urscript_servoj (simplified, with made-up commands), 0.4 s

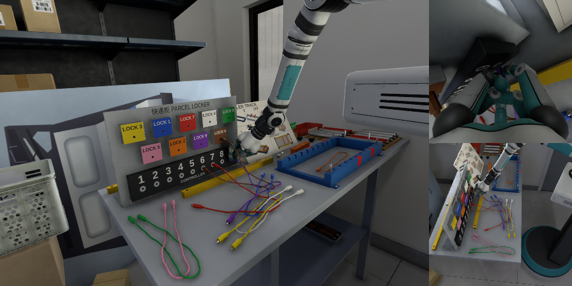R joints -9 68 85 107 26 71, 730 211 60, 45 49 -74, -81 -13 -58, 24, tips 0 16 123, 12 1 145, -14 -20 77, 12 -15 99, -11 0 145. Torso joints 826. Base. Camera -134 502 386, 94 -23 -27, -25 -97 -7
servoj([-0.1541, 1.1838, 1.4846, 1.8735, 0.4535, 1.2354])
rq_move(217)
set_thumb([0.000, 0.016, 0.123])
set_index([0.012, 0.001, 0.145])
set_middle([-0.014, -0.020, 0.077])
set_ring([0.012, -0.015, 0.099])
set_little([-0.011, 0.000, 0.145])
set_torso([0.826])
set_base([0.000, 0.000, 0.0000])

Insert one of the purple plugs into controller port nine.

servoj([-0.1572, 1.1874, 1.4720, 1.8627, 0.4500, 1.2500])
rq_move(205)
set_thumb([0.000, 0.028, 0.103])
set_index([-0.003, 0.001, 0.137])
set_middle([-0.012, -0.017, 0.093])
set_ring([0.013, -0.017, 0.093])
set_little([0.005, 0.001, 0.135])
set_base([0.000, 0.000, 0.0001])
